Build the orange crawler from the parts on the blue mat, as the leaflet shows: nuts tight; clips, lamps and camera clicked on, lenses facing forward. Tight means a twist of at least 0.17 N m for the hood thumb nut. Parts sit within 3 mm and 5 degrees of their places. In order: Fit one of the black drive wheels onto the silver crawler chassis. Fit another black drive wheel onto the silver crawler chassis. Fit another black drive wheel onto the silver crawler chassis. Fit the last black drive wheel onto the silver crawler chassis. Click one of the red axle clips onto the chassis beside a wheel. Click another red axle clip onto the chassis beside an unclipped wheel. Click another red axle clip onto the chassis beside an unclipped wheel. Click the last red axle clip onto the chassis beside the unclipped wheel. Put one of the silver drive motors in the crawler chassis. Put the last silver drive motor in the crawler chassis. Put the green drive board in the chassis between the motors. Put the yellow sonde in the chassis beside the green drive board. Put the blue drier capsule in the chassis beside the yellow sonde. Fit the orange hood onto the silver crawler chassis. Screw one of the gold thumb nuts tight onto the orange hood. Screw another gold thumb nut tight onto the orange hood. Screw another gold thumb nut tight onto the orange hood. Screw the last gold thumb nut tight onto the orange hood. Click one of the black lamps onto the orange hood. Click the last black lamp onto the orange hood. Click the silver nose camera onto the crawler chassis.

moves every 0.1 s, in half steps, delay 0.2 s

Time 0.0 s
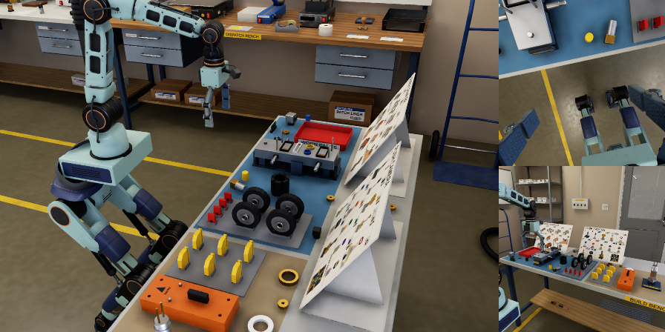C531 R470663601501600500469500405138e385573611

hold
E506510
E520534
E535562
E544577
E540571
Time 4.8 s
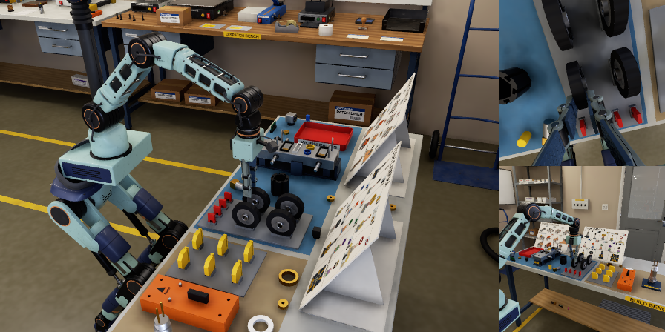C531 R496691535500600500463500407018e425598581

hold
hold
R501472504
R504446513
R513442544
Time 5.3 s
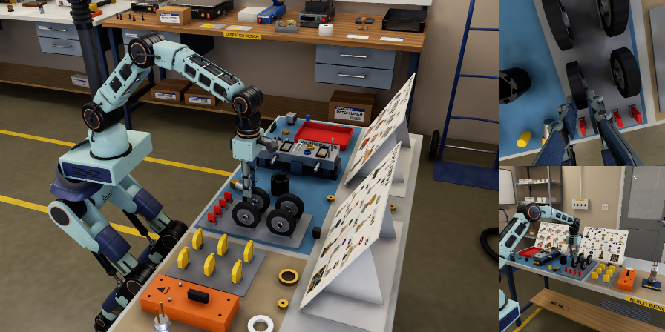C531 R497690536499600500463500407018e424598581

R519456576
R523460589
R524458591
R524468591
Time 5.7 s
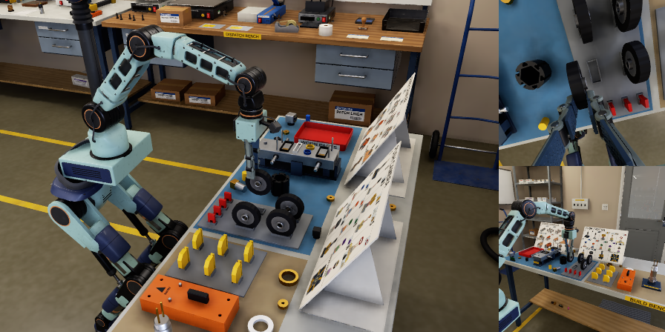C531 R500680547500600500463500407018e423595586

R524484593500500500500
R525502595
R524518591
R517538564
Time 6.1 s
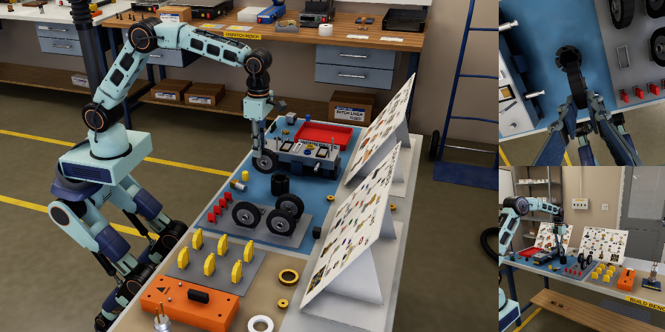C531 R505675567500600500463500407018e422591595

R508554531
R503558509
R501550502
R500530500
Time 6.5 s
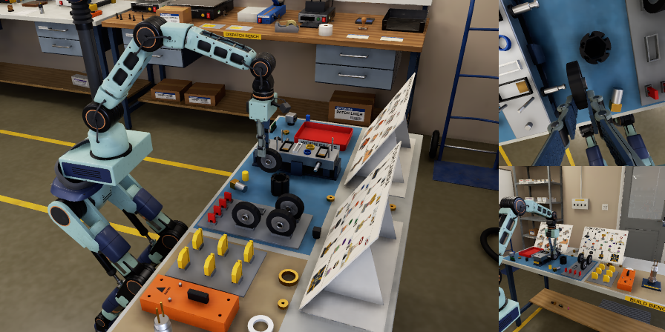C531 R508685579499600500463500407018e425592599

hold
hold
hold
R501498510
R503496522499498498500
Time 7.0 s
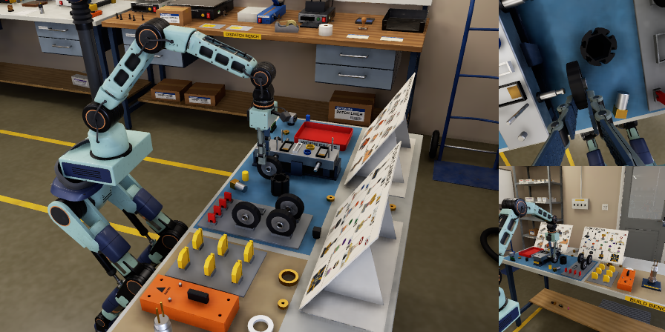C531 R508689579500600500463500407018e426593599

R506496525
R506496519
R506498511
hold
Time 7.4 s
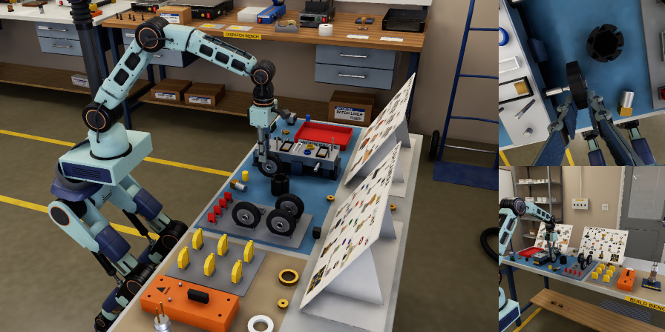C531 R508689583501600500464500407018e426592601

hold
hold
R504498513
R511498526
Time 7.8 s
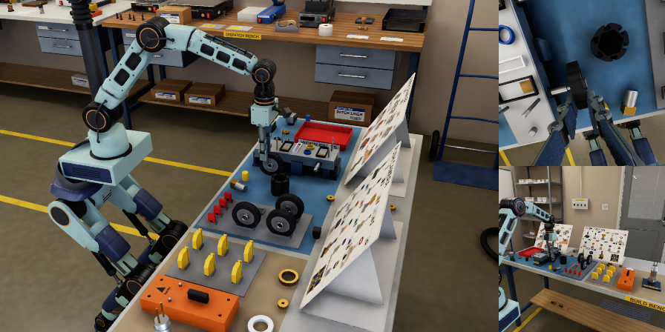C531 R509689584501600500464500407018e426593601

R513500532498500501500
R512500530
R510500524
R506498517
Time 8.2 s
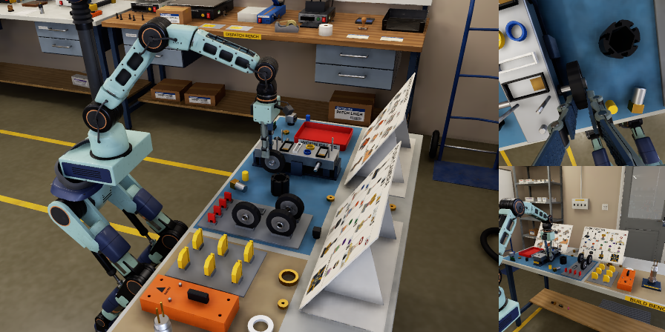C531 R511689589500600499464499407018e427593603

R503498509
R501500504
hold
hold
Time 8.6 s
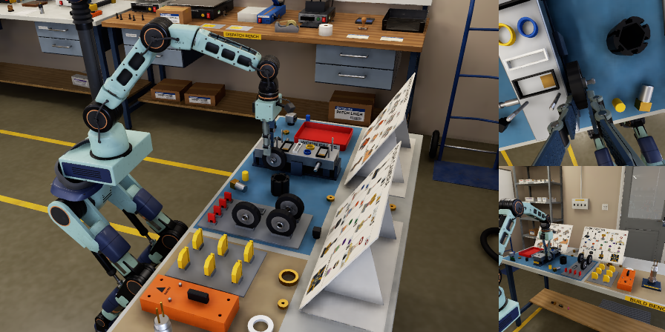C531 R512689592500600499464499407018e428594605

R500500500500500500510
R500500500500500500508
hold
hold
hold
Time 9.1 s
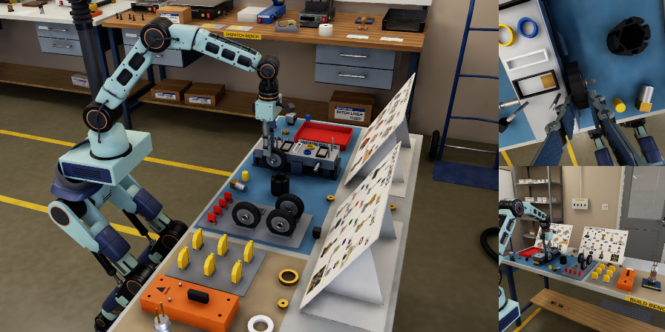C531 R512689592500600499464499407026e428594605

hold
R500470500
R500436500
R498412501
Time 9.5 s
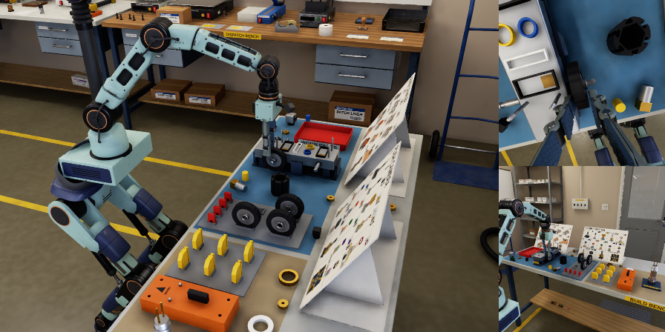C531 R512688592500600499464499407026e428593605

R498410501
R500422500
R500440500
R500468500
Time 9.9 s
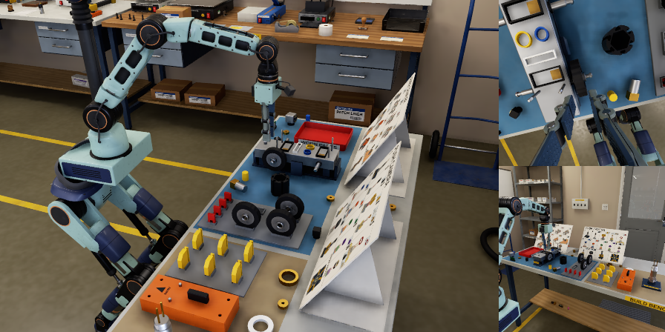C531 R512670593501600499464499407026e425591605

R500488500
hold
hold
B503501499
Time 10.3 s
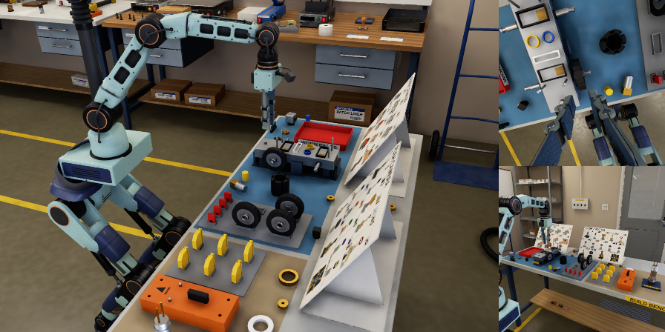C531 R512664593500600499464499407026e424591605

B514504497
B528508495
B542512493
B550514491
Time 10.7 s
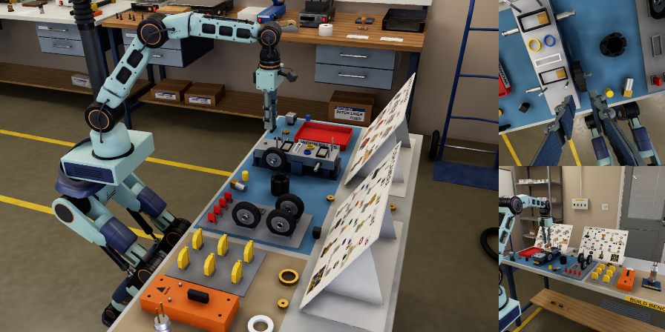C531 R518663591501600499463499407026e430591604

B556516489
B557516489
B553515490
B544512492
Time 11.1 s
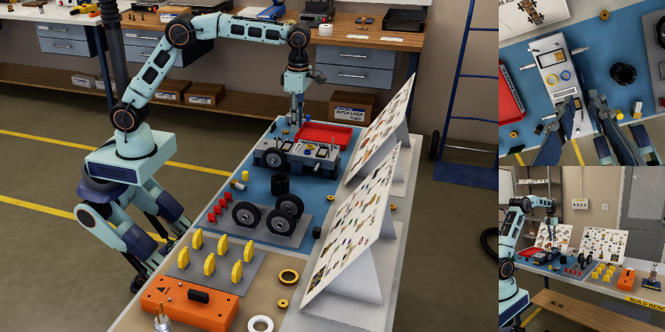C531 R538664586500600499460499408026e448591602

B534509494
B519505497
hold
hold
